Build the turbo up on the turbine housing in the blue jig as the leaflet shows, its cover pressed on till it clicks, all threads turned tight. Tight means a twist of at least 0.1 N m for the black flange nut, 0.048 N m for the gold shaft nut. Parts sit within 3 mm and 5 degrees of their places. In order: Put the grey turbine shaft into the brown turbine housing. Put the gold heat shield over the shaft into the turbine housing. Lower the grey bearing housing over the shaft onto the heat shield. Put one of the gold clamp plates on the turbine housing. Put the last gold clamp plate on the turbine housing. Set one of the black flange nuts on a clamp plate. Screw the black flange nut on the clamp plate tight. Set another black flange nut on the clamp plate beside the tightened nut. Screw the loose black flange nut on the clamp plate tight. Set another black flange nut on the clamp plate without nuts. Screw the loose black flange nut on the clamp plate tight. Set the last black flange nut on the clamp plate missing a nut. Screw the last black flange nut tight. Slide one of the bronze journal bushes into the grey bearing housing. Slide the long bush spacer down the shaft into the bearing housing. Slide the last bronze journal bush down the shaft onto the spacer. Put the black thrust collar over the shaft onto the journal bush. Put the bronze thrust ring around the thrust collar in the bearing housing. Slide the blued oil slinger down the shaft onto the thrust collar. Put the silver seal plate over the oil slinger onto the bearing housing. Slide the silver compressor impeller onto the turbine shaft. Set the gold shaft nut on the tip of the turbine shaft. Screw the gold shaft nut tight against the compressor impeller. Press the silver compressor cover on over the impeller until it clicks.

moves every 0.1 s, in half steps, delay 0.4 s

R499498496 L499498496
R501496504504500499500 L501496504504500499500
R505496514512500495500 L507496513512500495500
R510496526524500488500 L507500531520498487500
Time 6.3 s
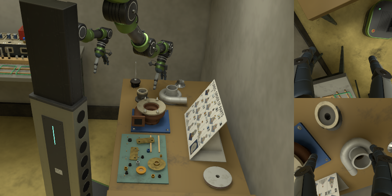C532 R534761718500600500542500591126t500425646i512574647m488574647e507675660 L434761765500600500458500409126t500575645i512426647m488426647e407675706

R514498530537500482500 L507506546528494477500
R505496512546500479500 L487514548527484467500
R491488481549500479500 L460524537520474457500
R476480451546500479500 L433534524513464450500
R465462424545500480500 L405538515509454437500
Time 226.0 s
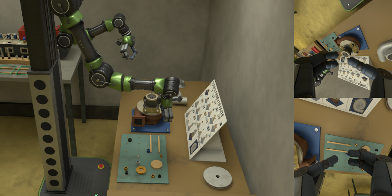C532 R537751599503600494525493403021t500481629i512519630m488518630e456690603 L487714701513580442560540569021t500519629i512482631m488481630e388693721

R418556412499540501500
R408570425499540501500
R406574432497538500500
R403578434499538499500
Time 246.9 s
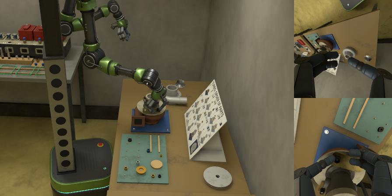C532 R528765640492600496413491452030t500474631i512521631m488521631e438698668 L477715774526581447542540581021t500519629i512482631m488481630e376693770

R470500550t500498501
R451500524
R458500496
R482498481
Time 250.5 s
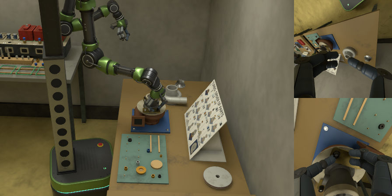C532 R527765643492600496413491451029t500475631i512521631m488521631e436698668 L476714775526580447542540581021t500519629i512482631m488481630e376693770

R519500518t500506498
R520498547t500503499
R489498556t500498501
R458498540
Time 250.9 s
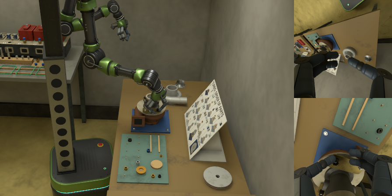C532 R528765638492600496413491452028t500476631i512521631m488521631e438698667 L477714774526581447542540582021t500519629i512482631m488481630e376693769

R450500508t500497501
R469498485
R495498480
R510500488
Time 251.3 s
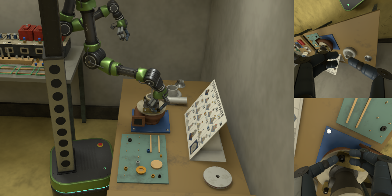C532 R530765643492600496413491452023t500481629i512521631m488521631e439698667 L476714774526581447542540582021t500519629i512482631m488481630e376693769

R519500491
R522500485
R518498478
R509500472t500502499
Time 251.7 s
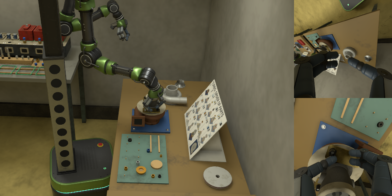C532 R524765644492600496413491452027t500477630i512521631m488521631e434698669 L476714774526580447542540581021t500519629i512482631m488481630e376693769

R498500472
R491500476t500505498
R499500479t500506498
R510500488t500507498
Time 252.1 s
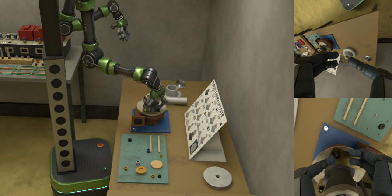C532 R527765643492600496413491451029t500475631i512521631m488521631e436698668 L476715774526580447542540581021t500519629i512482631m488481630e376693770

R519498518t500506498
R520498547t500502499
R489498556t500499500
R458498540t500498501
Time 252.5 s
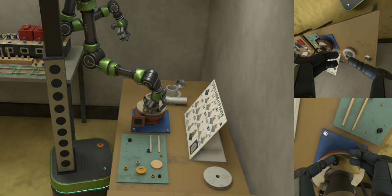C532 R528765638492600496413491452029t500475630i512521631m488521631e438698667 L477714774526581447542540582021t500519629i512482631m488481630e376693769

R450500508t500498501
R469498485
R495498480
R510500488
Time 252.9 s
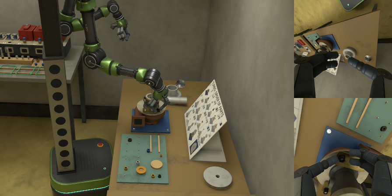C532 R530765643492600496413491452024t500480629i512521631m488521631e439698667 L476714774526581447542540582021t500519629i512482631m488481630e376693769

R519500491
R522500485
R521498475
R514500471
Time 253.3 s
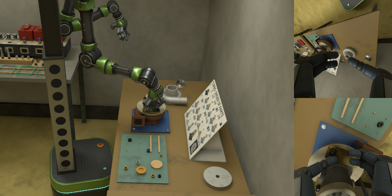C532 R524765644492600496413491452026t500478630i512521631m488521631e434698669 L476714774526580447542540581021t500519629i512482631m488481630e376693769

R500500470
R492500474
R498500477t500505498
R510500488t500506498
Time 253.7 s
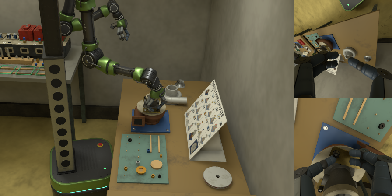C532 R527765643492600496413491451029t500475630i512521631m488521631e436698668 L476714775526580447542540581021t500519629i512482631m488481630e376693770

R519498518t500506498
R520498547t500502499
R491498555t500499500
R458498540
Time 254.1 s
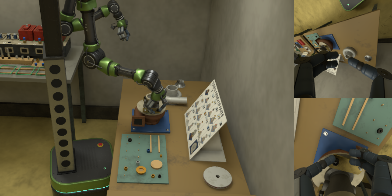C532 R528765638492600496413491452029t500475631i512521631m488521631e438698667 L477714774526581447542540582021t500519629i512482631m488481630e376693769

R452498510
R468498486
R495498480
R510500488
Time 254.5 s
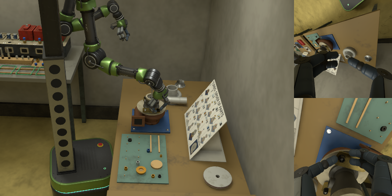C532 R530765643492600496413491452024t500480629i512521631m488521631e439698667 L476714774526581447542540582021t500519629i512482631m488481630e376693769

R519500491
R522500485t500500501
R519498477t500499501
R512498469
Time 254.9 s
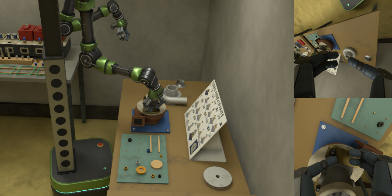C532 R524765644492600496413491452026t500478629i512521631m488521631e434698669 L476714774526580447542540581021t500519629i512482631m488481630e376693769

R500500470
R492500474t500505499
R498500480t500506498
R510500488
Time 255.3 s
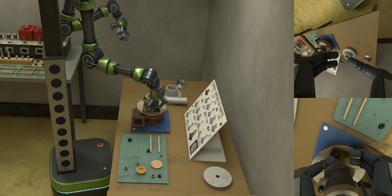C532 R527765643492600496413491451029t500475631i512521631m488521631e436698668 L476714775526580447542540581021t500519629i512482631m488481630e376693770

R519498518t500506498
R520498547t500503499
R489498556t500499500
R458498540
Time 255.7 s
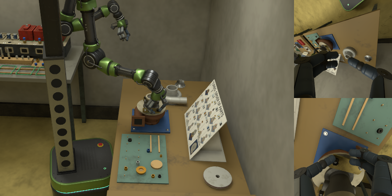C532 R528765638492600496413491452029t500475631i512521631m488521631e438698667 L477714774526581447542540582021t500519629i512482631m488481630e376693769

R450500508
R469498485
R495498480
R510500488
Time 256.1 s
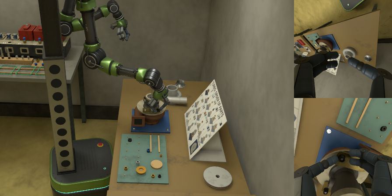C532 R530765643492600496413491452024t500480629i512521631m488521631e439698667 L476714774526581447542540582021t500519629i512482631m488481630e376693769

R519500491
R522498485
R519498477t500499501
R517498468
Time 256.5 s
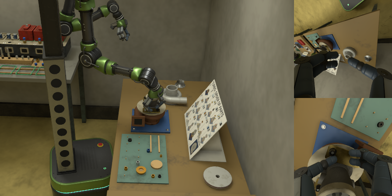C532 R524765644492600496413491452026t500478629i512521631m488521631e434698669 L476714774526580447542540581021t500519629i512482631m488481630e376693769

R502500470
R494500473
R498500477t500505498
R509500486t500506498
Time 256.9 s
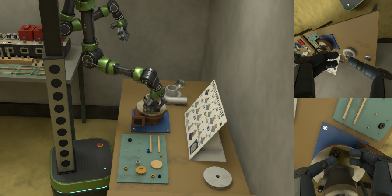C532 R527765643492600496413491451028t500476630i512521631m488521631e436698668 L476714775526580447542540581021t500519629i512482631m488481630e376693770

R517498512t500506498
R517498536t500502499
R511498539t500499500
hold
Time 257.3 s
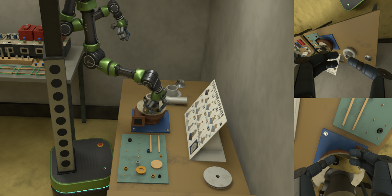C532 R528765638492600496413491452029t500475631i512521631m488521631e438698667 L477714774526581447542540582021t500519629i512482631m488481630e376693769

hold
hold
hold
hold
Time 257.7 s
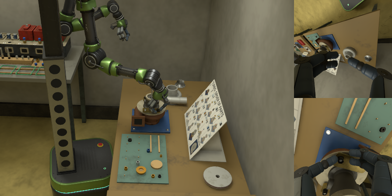C532 R530765642492600496413491452025t500480629i512521631m488521631e440698667 L476714774526581447542540582021t500519629i512482631m488481630e376693769

R478498515
R462498524
R457500513
R469498490
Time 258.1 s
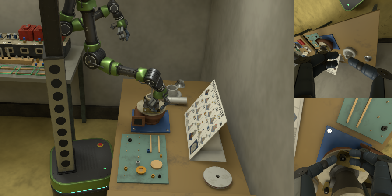C532 R531765643492600496413491452026t500478629i512521631m488521631e439698667 L476714774526581447542540582021t500519629i512482631m488481630e376693770

R488498481
R505500487
R515500489
R520500484
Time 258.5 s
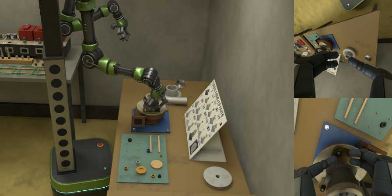C532 R526765645492600496413491452026t500478629i512521631m488521631e435698669 L476714774526581447542540582021t500519629i512482631m488481630e376693770

R516498477
R511500471
R500500473t500504499
R492500477t500506499
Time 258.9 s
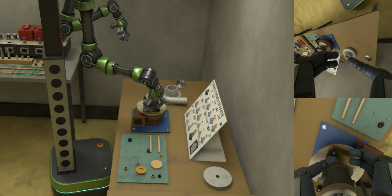C532 R525765644492600496413491451027t500477629i512521631m488521631e435698669 L476714774526580447542540581021t500519629i512482631m488481630e376693770

R498498480t500506498
R509500486t500507498
R519498518t500506498
R520498547t500502499
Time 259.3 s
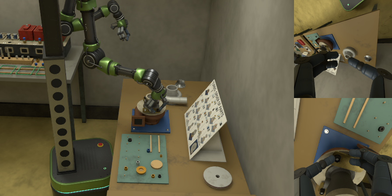C532 R528765640492600496413491452030t500474631i512521631m488521631e438698668 L477715774526581447542540581021t500519629i512482631m488481630e376693770

R491498555t500499500
R458498540t500497501
R450500508
R468498486
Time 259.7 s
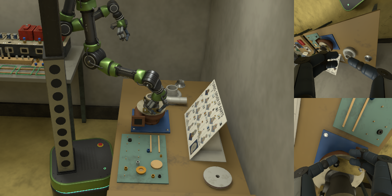C532 R529765638492600496413491452024t500480629i512521631m488521631e440698667 L476714774526581447542540582021t500519629i512482631m488481630e376693769

R494498481
R510500488
R519500491
R522500485
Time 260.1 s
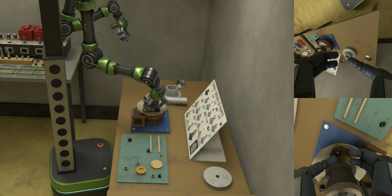C532 R525765645492600496413491452025t500479629i512521631m488521631e434698669 L477714774526581447542540581021t500519629i512482631m488481630e376693770

R519498477
R512498472t500502499
R500500473
R492500474t500505498
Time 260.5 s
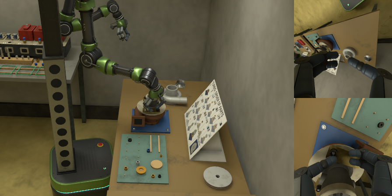C532 R525765644492600496413491451026t500478630i512521631m488521631e435698669 L476714774526580447542540581021t500519629i512482631m488481630e376693770

R498500477t500506498
R509500486t500507497
R519498518t500506497
R520498547t500502499
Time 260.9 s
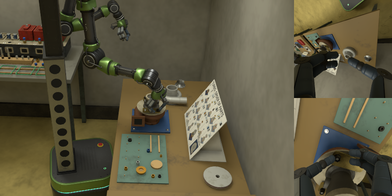C532 R528765641492600496413491452030t500474631i512521631m488521631e438698668 L477715774526581447542540581021t500519629i512482631m488481630e376693770

R491498555t500499501
R458498540t500498502
R452498510t500498501
R468498486
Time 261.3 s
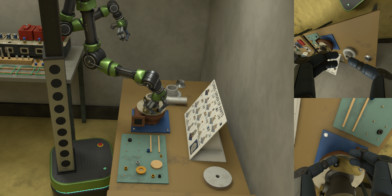C532 R529765638492600496413491452024t500480628i512521631m488521631e440698667 L476714774526581447542540582021t500519629i512482631m488481630e376693769

R495498480t500499500
R510500488
R519500491
R522500485
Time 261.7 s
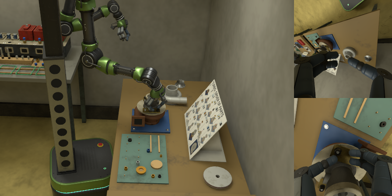C532 R525765645492600496413491452025t500479629i512521631m488521631e434698669 L477714774526581447542540581021t500519629i512482631m488481630e376693770

R516500477
R509500472
R498502472
R491502476t500504499
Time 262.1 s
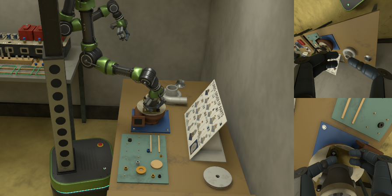C532 R525765644492600496413491452026t500478629i512521631m488521631e435698669 L476714774526580447542540581021t500519629i512482631m488481630e376693770

R497502479t500505499
R510502488t500506499
R519500518
R520498547t500502499
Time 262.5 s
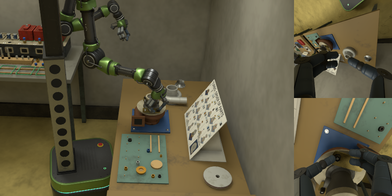C532 R528765641492600496413491452030t500474630i512521631m488521631e438698668 L477715774526580447542540581021t500519629i512482631m488481630e376693770

R488498555t500499500
R458498540
R452500510
R471498486t500499500
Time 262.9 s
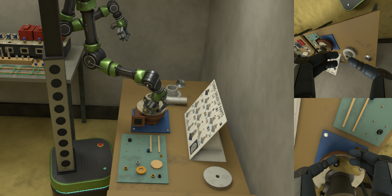C532 R529765638492600496413491452025t500479630i512521631m488521631e440698667 L476714774526581447542540582021t500519629i512482631m488481630e376693769

R495498480
R510500488
R517500489
R520500484
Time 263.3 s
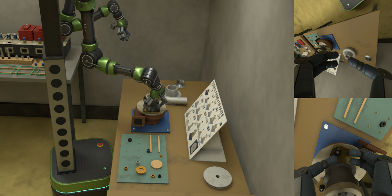C532 R525765646492600496413491452025t500479629i512521631m488521631e434698669 L477714774526581447542540581021t500519629i512482631m488481630e376693770

R516500477
R511500471
R498504472500502500500
R491504476t500504500
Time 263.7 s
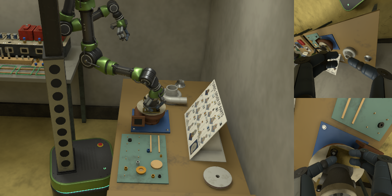C532 R525765644492600496413491452026t500478629i512521631m488521631e435698669 L476714774526580447542540581021t500519629i512482631m488481630e376693770

R497502479t500505499
R508502488t500505499
R517498512t500505499
R518498537t500502499
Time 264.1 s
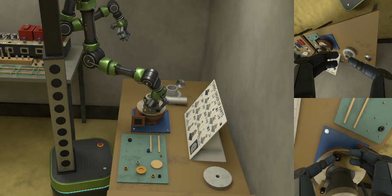C532 R528765641493600496413492452030t500474630i512521631m488521631e438698668 L477715774526580447542540581021t500519629i512482631m488481630e376693770

R511498539t500499500
R505498523
hold
hold
